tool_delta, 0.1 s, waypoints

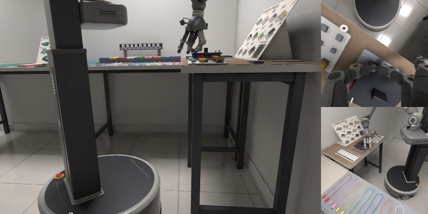R 179 14 1182, -9 100 -3, -41 -1 91, 13, tips 0 -21 158, 30 110 168, 0 15 160, -30 111 168. Base. Camera 909, -1 26 97, 100 2 0

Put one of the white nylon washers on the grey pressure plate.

R501500490501500500509t500495500i500499500m500505500r500499500 B500500500
